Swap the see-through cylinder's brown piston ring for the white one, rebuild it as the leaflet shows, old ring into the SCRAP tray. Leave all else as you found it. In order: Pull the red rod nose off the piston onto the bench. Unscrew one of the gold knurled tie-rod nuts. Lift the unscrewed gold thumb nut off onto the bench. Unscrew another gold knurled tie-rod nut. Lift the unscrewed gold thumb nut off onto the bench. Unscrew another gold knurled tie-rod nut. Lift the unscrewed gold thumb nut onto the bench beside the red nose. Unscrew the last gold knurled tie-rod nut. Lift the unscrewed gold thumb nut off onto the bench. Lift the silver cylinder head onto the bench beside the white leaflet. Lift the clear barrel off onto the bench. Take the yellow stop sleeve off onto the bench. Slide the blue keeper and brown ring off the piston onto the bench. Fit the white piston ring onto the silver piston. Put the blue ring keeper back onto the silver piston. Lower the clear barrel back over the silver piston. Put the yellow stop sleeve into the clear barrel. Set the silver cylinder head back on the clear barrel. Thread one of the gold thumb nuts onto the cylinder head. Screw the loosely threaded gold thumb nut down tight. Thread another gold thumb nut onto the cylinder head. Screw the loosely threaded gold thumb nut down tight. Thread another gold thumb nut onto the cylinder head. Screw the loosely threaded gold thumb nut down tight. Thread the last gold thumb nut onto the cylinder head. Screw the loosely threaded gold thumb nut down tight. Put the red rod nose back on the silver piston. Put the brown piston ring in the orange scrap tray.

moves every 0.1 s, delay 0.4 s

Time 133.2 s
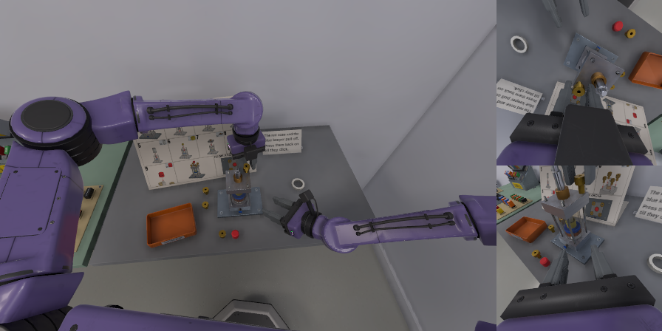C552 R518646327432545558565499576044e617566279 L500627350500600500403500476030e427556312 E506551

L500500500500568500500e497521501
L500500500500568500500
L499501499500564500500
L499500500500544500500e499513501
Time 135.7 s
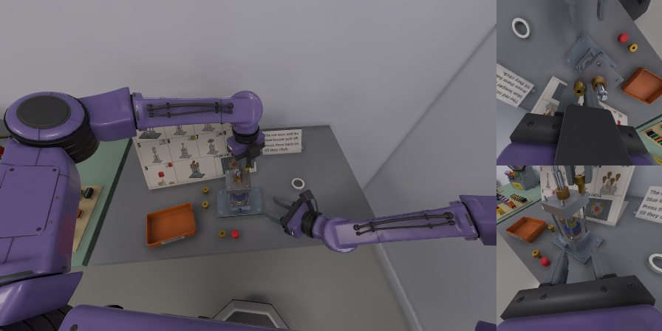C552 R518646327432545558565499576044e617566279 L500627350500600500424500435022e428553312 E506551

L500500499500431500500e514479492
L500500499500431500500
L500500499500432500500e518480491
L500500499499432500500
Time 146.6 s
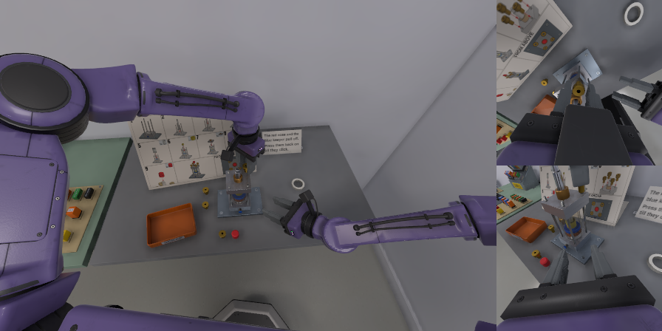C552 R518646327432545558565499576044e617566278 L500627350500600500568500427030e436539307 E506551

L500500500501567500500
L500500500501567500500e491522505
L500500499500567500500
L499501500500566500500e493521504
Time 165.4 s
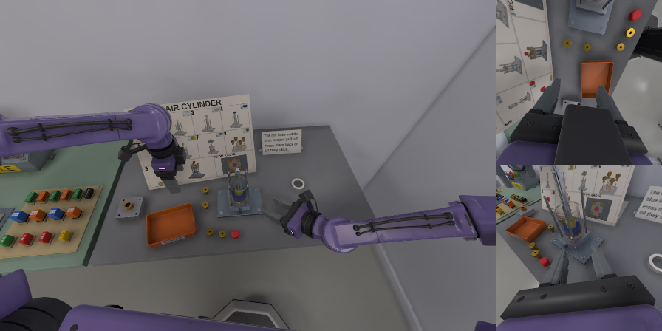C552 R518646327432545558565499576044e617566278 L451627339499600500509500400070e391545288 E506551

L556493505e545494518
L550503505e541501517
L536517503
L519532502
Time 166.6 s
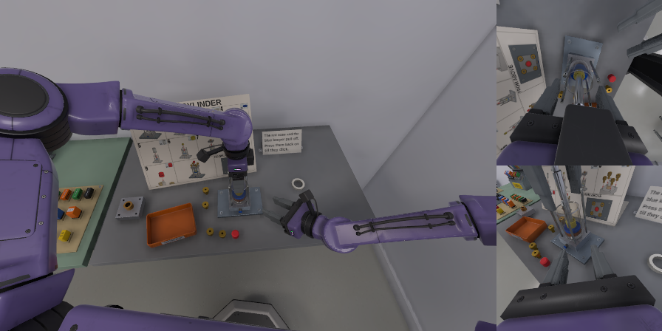C552 R518646327432545558565499576044e617566278 L494635342500600499508499400070e427544308 E506551

L499500500500500500460
L500500500500500500460
L500500500500500500490
L500500500500500500490
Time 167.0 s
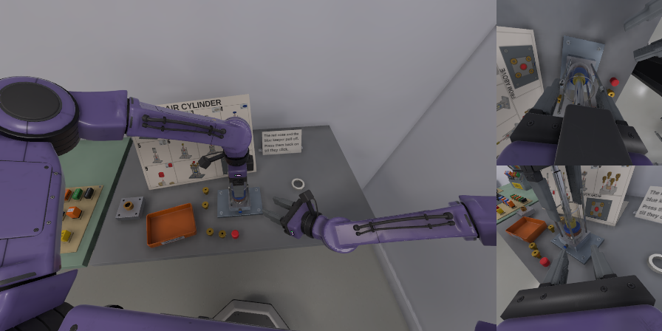C552 R518646327432545558565499576044e617566278 L494640342500600500509500400070e427547309 E506551

L500500500500500500490
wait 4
L500491500
L500481500
L500474500
R498499500 L500472500
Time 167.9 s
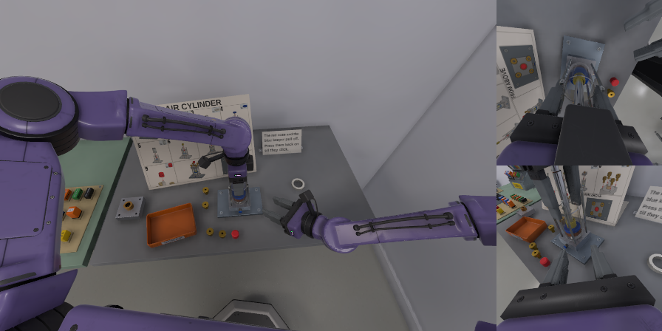C552 R518646327432545558565499576044e617566279 L494640342500600500509500400057e427547309 E506551

R489497504 L500467500e495487492
R478496510499500500500 L500461500e494485491
R467495516499499500500 L500455500e494483489
R461495519 L499451500e496481488
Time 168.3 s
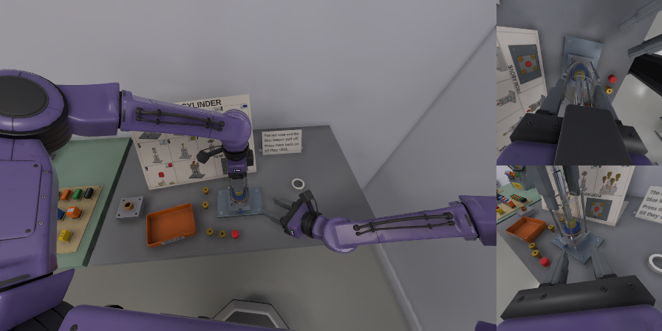C552 R518646327432545558565499576044e617566278 L494633342500600500509500400057e426544308 E506551

R462499521 L499449500e497481487
R467502522 L500450500e499481487
R473504521 L501455499e500484489
R477504519 L498461500
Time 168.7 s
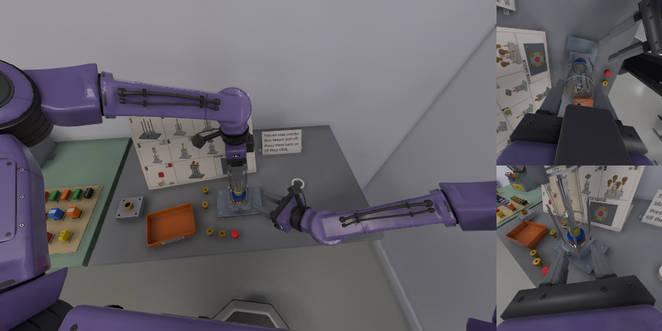C552 R509645331432545557564500577044e610564284 L494618342500600500509500400057e424538304 E506551

R481503516 L485473503
R484501513 L470485506
R490500508 L458506508
R495500503 L454525508e466516496
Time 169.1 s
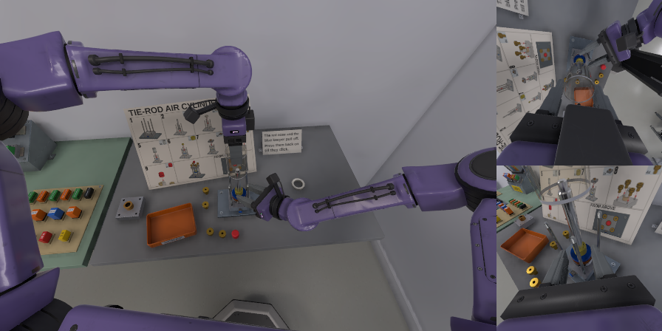C552 R497645339432545557564500577044e597565293 L494600342500600500509500400057e423531300 E506551

L456540508e467523499
L461546507e471525501
L464548507e474525500
L464549506
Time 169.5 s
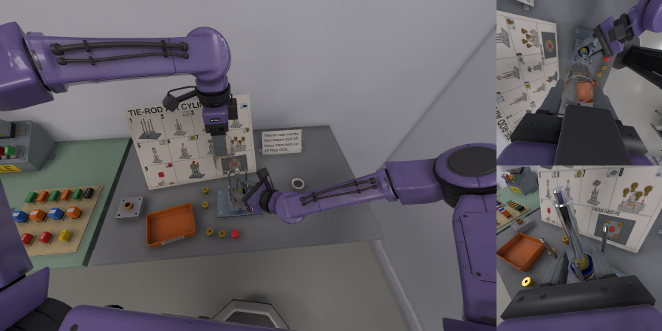C552 R492646344432545557564500577044e591566297 L482597345500600500509500400057e417529296 E506551

R500500500 L463549507
L463549506
L463548507
L466548506501500500500e483526498
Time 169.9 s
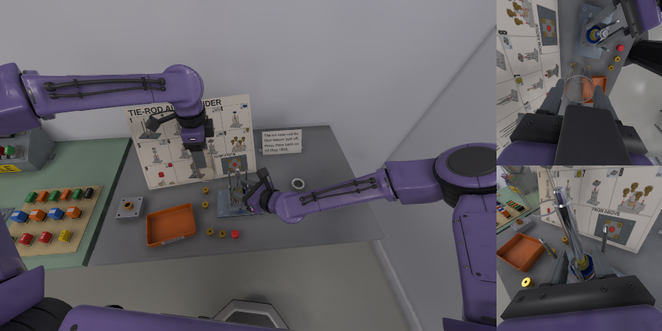C552 R492646344432545557564500577044e591566296 L467614348500600499509499400057e405538296 E506551

L475544505e489524501
L485540502e494521503
L493531501
L498522500
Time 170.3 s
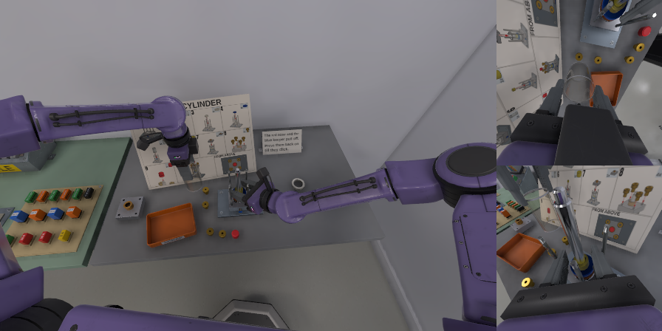C552 R492646344432546557564500577044e591566296 L454633350500600499508499400057e398547296 E506551

L500511500
hold
hold
hold
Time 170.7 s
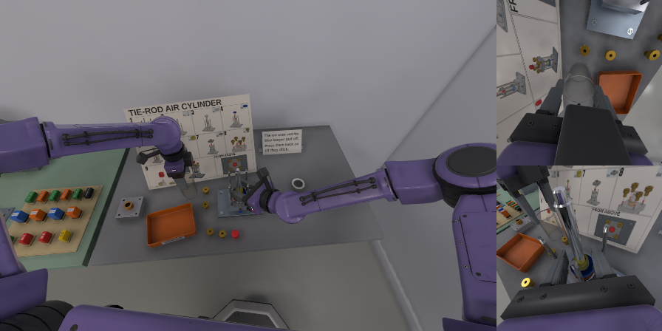C552 R492646344432546557564500577044e591566296 L448647351500600500509500400057e395555297 E506551

hold
hold
hold
R501500500
hold
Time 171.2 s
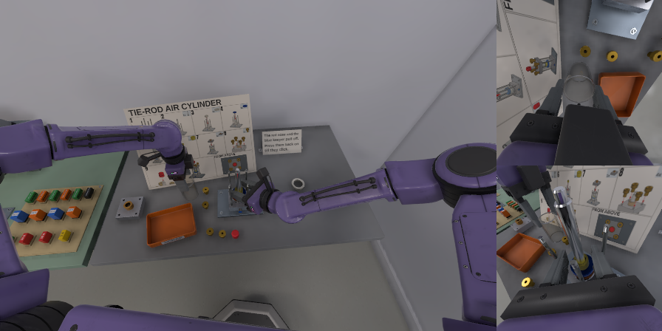C552 R492646344432545557564500577044e591566297 L448649351500600500509500400057e395556297 E506551

hold
hold
R500500500500500500460
R500500500500500500460
R500500500500500500468
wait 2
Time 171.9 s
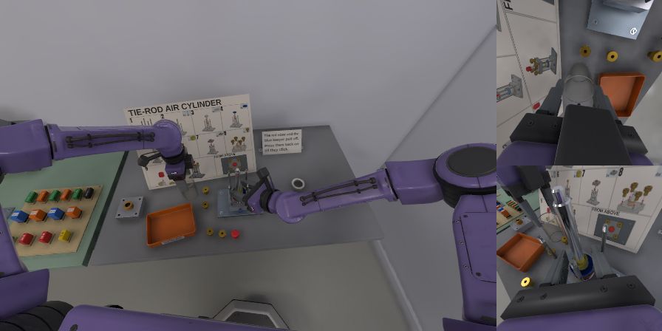C552 R492646344432545557564500577044e591566296 L448649351500600500509500400057e395556297 E506551

hold
R500489500 L500500500500500500513
R500477500 L501498500
R500469500 L502488499
R500468499 L504476497
R500467499e499469493 L509464492
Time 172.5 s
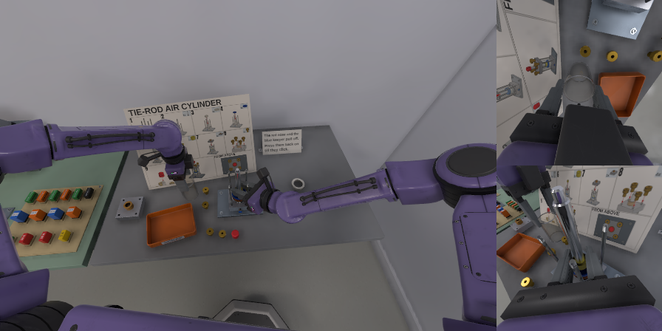C552 R492646344432545557564500577026e591566296 L448649351500600500509500400057e395556297 E506551

R500467500 L514457487
R499467500 L519453483e499479490
R499468500 L520452482499500500460e502479491
R499468500 L521452483499500500460e503479491
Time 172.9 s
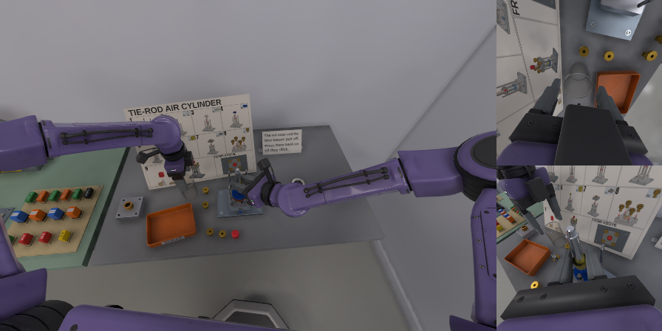C552 R492636344432546557564500577026e592558295 L449645351500600500509500400070e395554296 E506551

R500468500 L520455484499500500460e505479492
R500467500 L516462486500500500469e506482494
R502467500 L512472489e504486495
R508470499 L507484494
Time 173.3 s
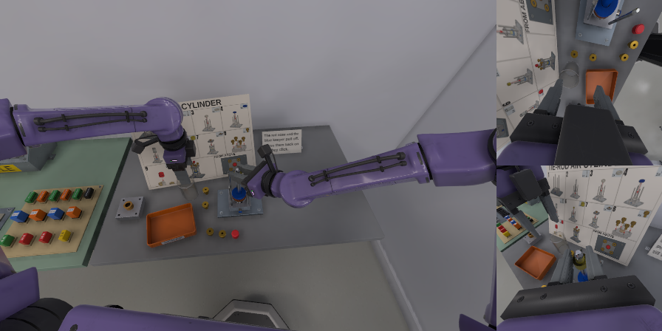C552 R492623344432546557564500577026e592547291 L455626345500600500509500400046e394547293 E506551

R516478498
R524503497
R528530496
R530548496
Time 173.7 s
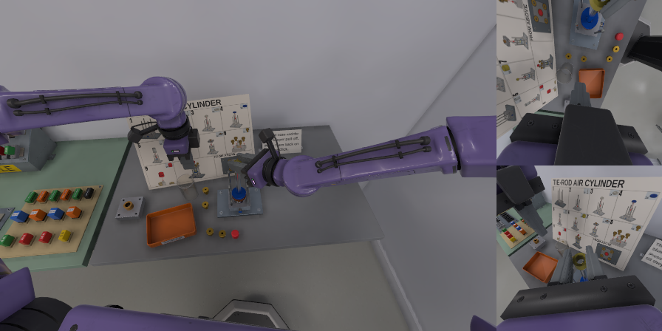C552 R492610344432545557564500577026e592537286 L461612340500600501509501400000e396540290 E506551

R530553496
R530553495
R530552495e526547495
R530551495e524546491
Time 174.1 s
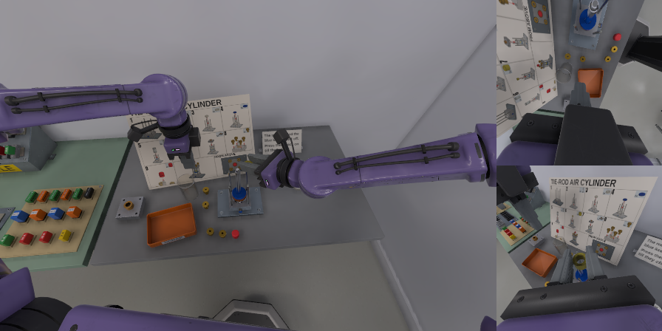C552 R501614342432546557564500577026e600538282 L462612340500600500509500400000e396539290 E506551

R529551495e523548487
R529551495
R527550496
R521546497
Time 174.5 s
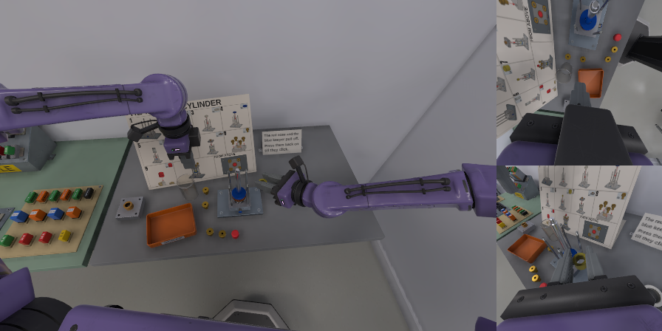C552 R513633341432545557564500577026e611556282 L462612340500600500509500400000e396539290 E506551

R512540498
R505530499
R501521499 L499500500
R500511500
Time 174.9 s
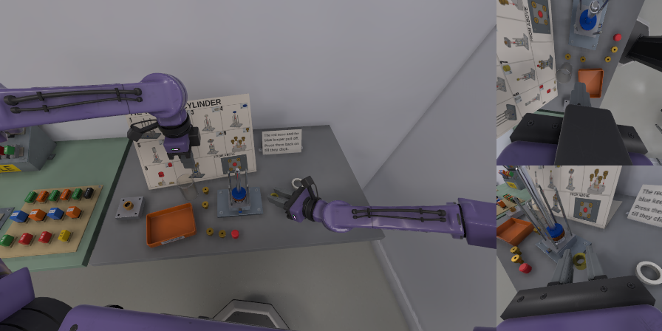C552 R523652339432546557564500577026e619574276 L462612340500600500509500400000e396539289 E506551

hold
hold
hold
R500500499500500500513 L515502501
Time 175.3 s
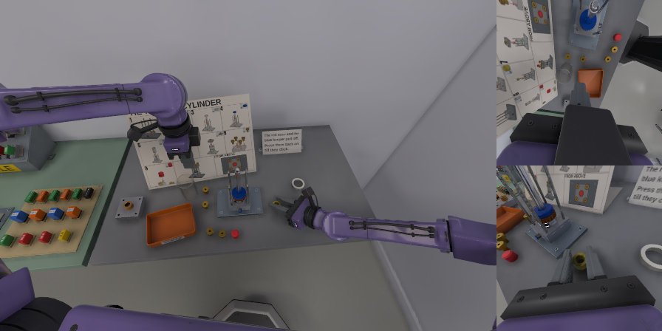C552 R525663338432546557564500577026e620586273 L462612340500600500509500400000e396539289 E506551

R499498499 L532504503
R500489500 L549507505
R498478500 L558508506e546494527
R489472495 L559508505500500500500e547498526
R476473489 L552507504e544501521
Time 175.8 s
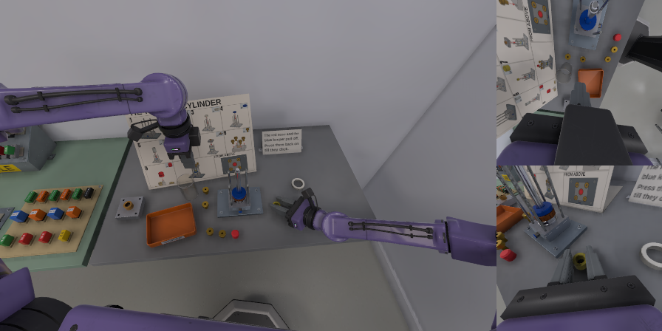C552 R525664339432545557564500577038e620587273 L463612340501600500509500400000e397539290 E506551

R465476484 L537506502e533502514
R461479483499500499511 L524506502e520503509
R462486489 L511506501
R466494497500500500500 L505507501
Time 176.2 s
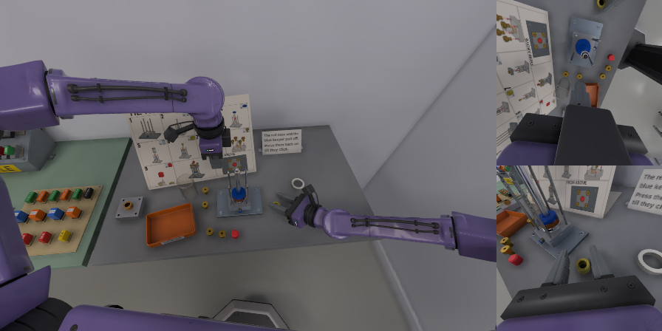C552 R523657338432545557564500577039e619582274 L482615342499600500508500400000e413536300 E506551

R473501506 L501508500
R480504510 L501508500
R489504509
hold
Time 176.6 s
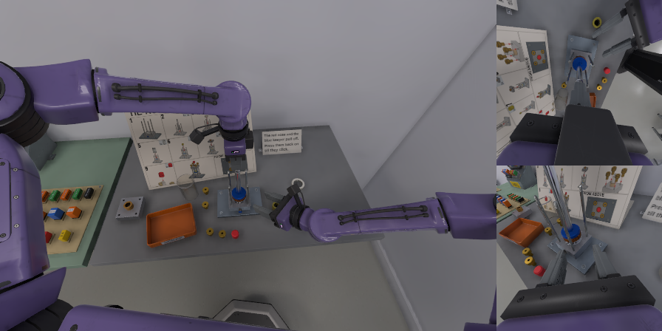C552 R510650333432546557564500577050e612572284 L493617342500600500508500400000e423537304 E506551

hold
hold
R494504506
R488507512
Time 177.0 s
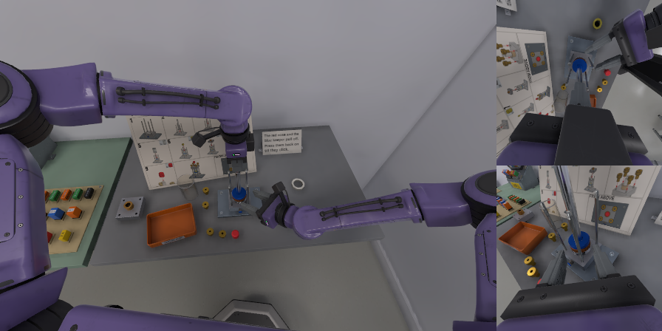C552 R502650335432546557564500577050e604574290 L494619343500600500509500400000e424538305 E506551

R485508514
R486505512
R488503511
R489502510
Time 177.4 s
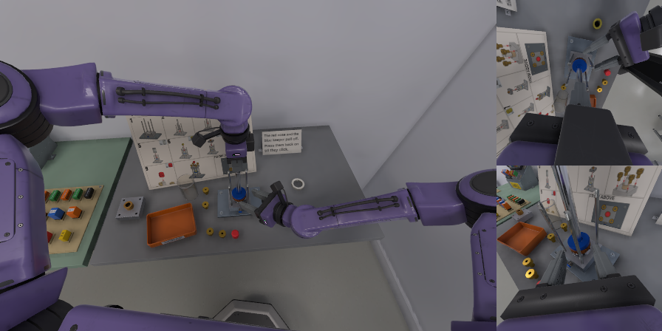C552 R500651337432545557564500577050e603574291 L494619343500600501509501400000e424538305 E506551

R489502510
R490501509
R493500506
hold
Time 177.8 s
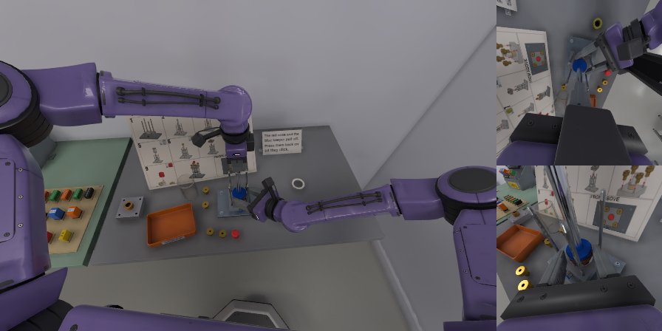C552 R495653341432546557564500577050e598577294 L494619343500600501509501400000e424538305 E506551

R500500501
hold
R500501500500500500460
R500501500500500500460
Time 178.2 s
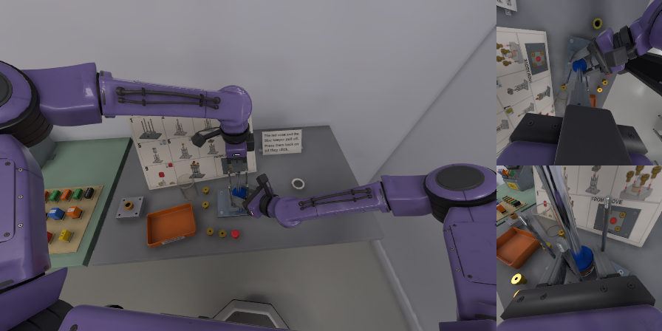C552 R492654344432546557564500577050e594577296 L494619343500600501509500400000e424538305 E506551

R500501500500500500490
R500501500500500500490
R500501500500500500490
hold
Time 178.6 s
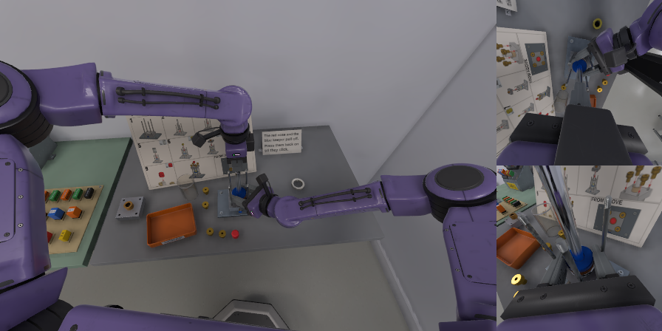C552 R492654344432545557564500577048e594577296 L494619343500600501509501400000e424538305 E506551

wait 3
R500492500e497488502
R500484500e498481502
R499483501e498483501
Re500493500
hold
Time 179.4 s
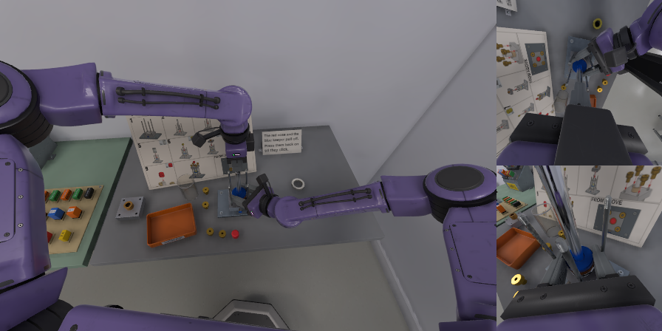C552 R492654344432545557564500577048e594578296 L494619343500600501509501400000e424538305 E506551

hold
hold
L495499501
R500498501 L489497502
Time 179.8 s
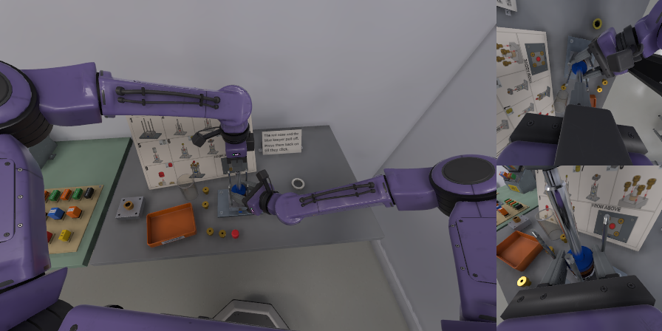C552 R492649344432546557564500577048e593572296 L494619343500600501509501400000e424538305 E506551

R500488500 L476503505
R500476500 L465512506
R499468500 L456520507e468513495
R499467500 L452523509500500500540e466516494
R499466500 L450524510500500500540e466518492
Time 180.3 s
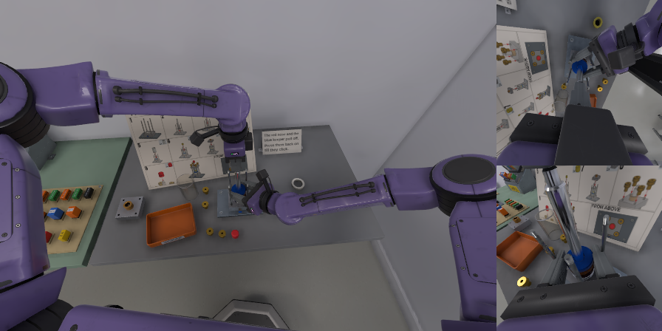C552 R492649344432545557564500577048e593572296 L492618343500600500509500400000e422537304 E506551

R500466500 L450525509500500500540e469517490
R500466500 L451525508500500501534e470518489
R500466500 L451524508
R499466500 L455525508
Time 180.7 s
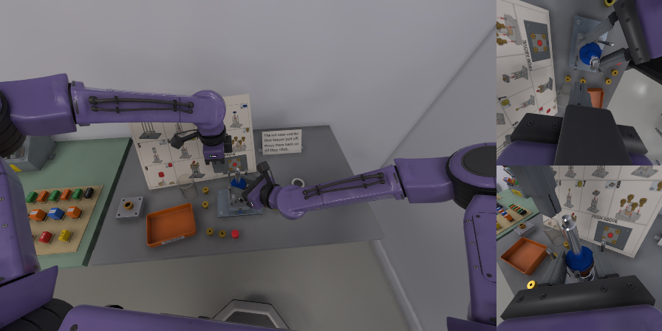C552 R492639344432545557564500577048e594563295 L478625346500600500508500400016e411542302 E506551

R500467500 L462526507
R503469497 L475525505500500500500
R508473493 L488523502
R520483481 L496515500
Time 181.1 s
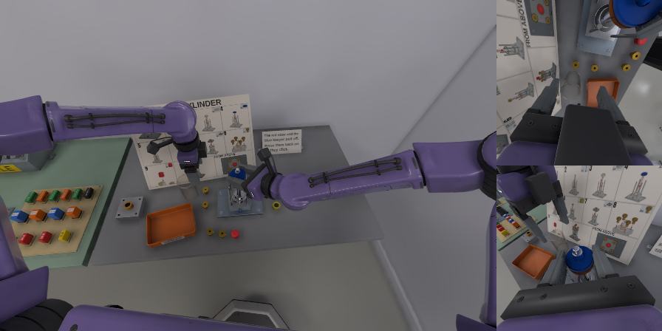C552 R492626344432545557564500577048e594552292 L459634349500600500508500400074e400548298 E506551

R531497471
R535517467
R532534470
R525549476e525540498
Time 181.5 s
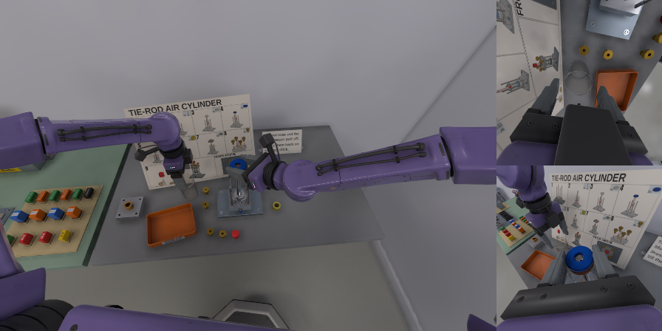C552 R493614343432546557564500577048e596542287 L448644351500600500508500400074e396553296 E506551

R519556481e518545502 L500501501
R516559484e515549502
R516559484e513552499
R517558484e513550495
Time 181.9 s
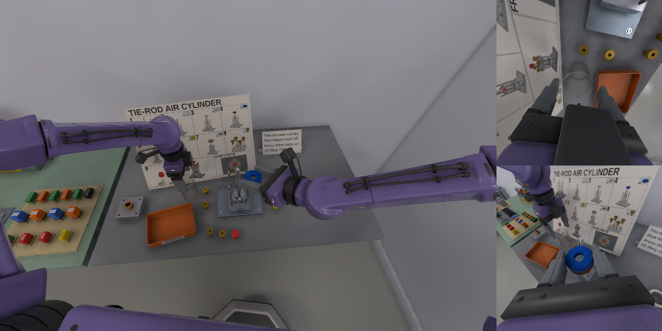C552 R504618332432545557564500577048e608546281 L448645351500600500508500400074e395554297 E506551

R516557484e510548493 Le500499500
R512552489e505542494
R507545493e499536497
R502533497e498525499
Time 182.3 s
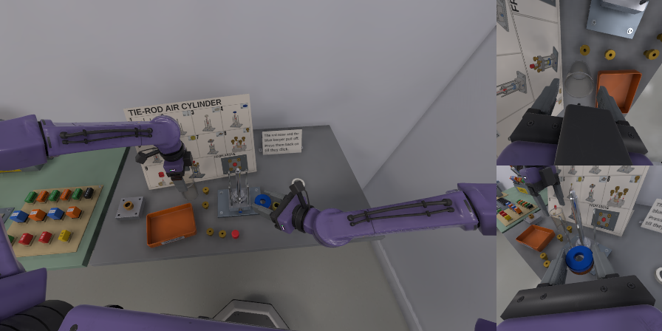C552 R511639325432545557564500577048e614563280 L448645351500600500508500400074e395554296 E506551

R500522499
R500511500
hold
hold
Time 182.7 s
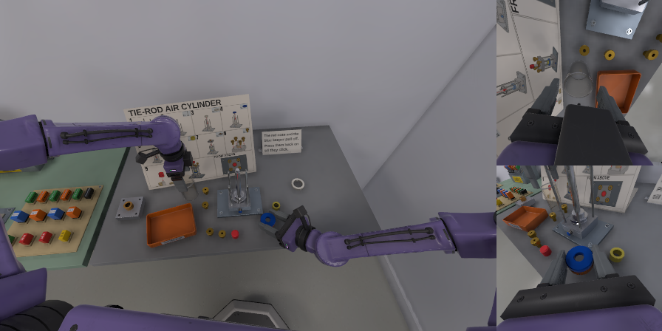C552 R516659321432545557564500577048e616580279 L448645351500600500508500400074e395554297 E506551

hold
R500500500500500500513
hold
hold
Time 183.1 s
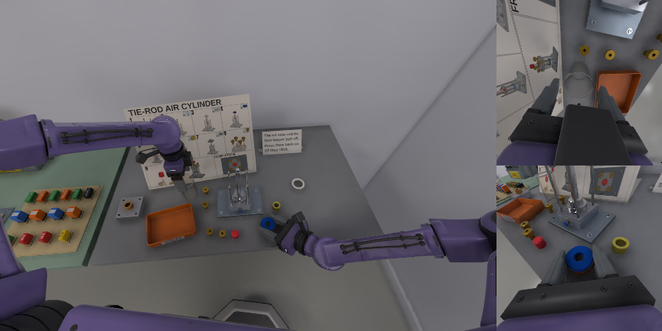C552 R516665321432545557564500577048e616585279 L448645351500600500508500400074e395554297 E506551

hold
R501493500
R502480502
R509475511
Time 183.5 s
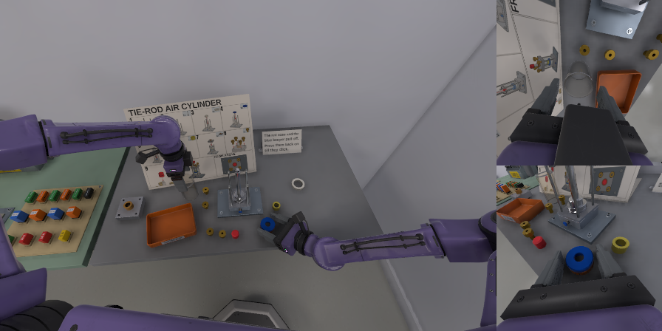C552 R516665321432545557564500577061e616585279 L448645351500600500508500400074e395554297 E506551

R519480525
R530489537
R536493544
R534496541500500500504
R525498530
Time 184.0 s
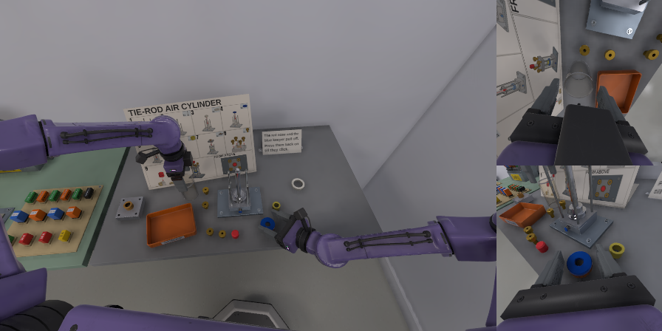C552 R517660322432545557564500577061e617580277 L448645351500600500508500400074e395554297 E506551

R517499520
R512498515
R512498514
R509498514e504525484
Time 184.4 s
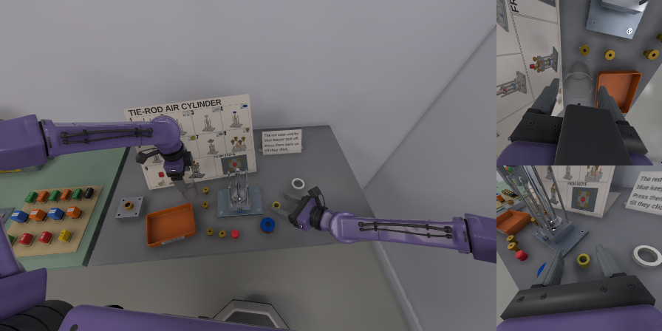C552 R529656337431545557564500577063e623580270 L448645351500600500508500400074e395554296 E506551

R514500517e502537477
R520500523e499540477
R527501528e496535482
R523505526e493526491
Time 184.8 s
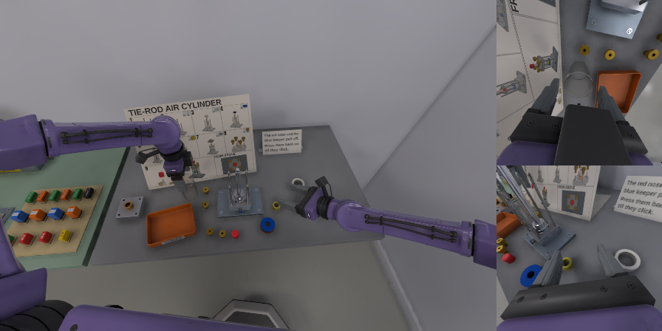C552 R534656344431545557564500577065e625585266 L448645351500600500508500400074e395554297 E506551

R515515518e490522499
R507517509500501500500e492516499
hold
hold
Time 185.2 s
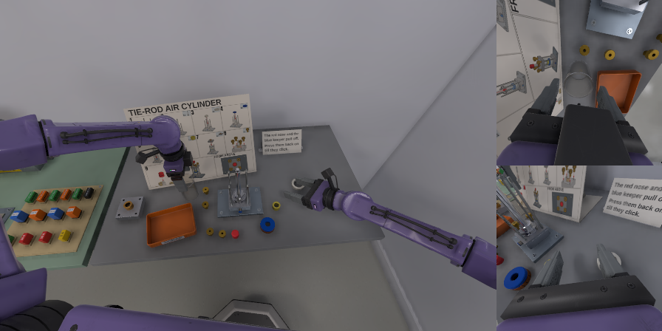C552 R541656352432546557564500577065e625598258 L448645351500600500508500400074e395554297 E506551

hold
hold
R503490511
R507484520
